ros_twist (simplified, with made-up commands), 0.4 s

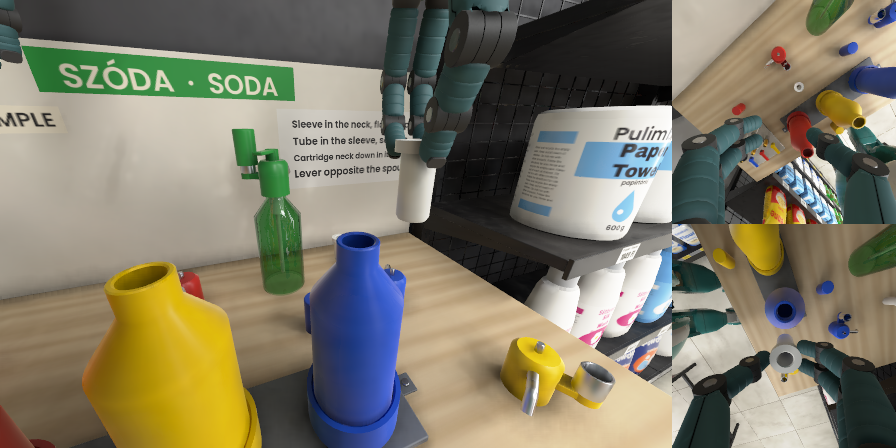R 376 -62 292, 0 1 -100, 100 3 0, 27, tips 0 -22 146, 12 22 146, -12 22 147. L 432 279 361, -1 0 -100, -34 -94 0, 48, tips 0 33 145, 12 -32 147, -12 -32 147. Base. Camera 200 -1 298, 93 -1 -37, -1 -100 0

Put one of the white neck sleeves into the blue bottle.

right_twist: {linear: {x: 0.002, y: 0.067, z: 0.022}, angular: {x: -0.02, y: 0.00, z: -0.07}}
right_gripper: {position: 0.012}
right_thumb: {thumb_x: 0.000, thumb_y: 0.010, thumb_z: -0.003}
right_index: {index_x: 0.000, index_y: -0.007, index_z: -0.001}
right_middle: {middle_x: 0.000, middle_y: -0.009, middle_z: -0.001}
left_twist: {linear: {x: 0.000, y: 0.000, z: 0.000}, angular: {x: 0.00, y: 0.00, z: 0.00}}
left_gripper: {position: 0.048}
left_thumb: {thumb_x: 0.000, thumb_y: 0.000, thumb_z: 0.000}
left_index: {index_x: 0.000, index_y: 0.000, index_z: 0.000}
left_middle: {middle_x: 0.000, middle_y: 0.000, middle_z: 0.000}
cmd_vel: {linear: {x: 0.000, y: 0.000}, angular: {z: 0.000}}
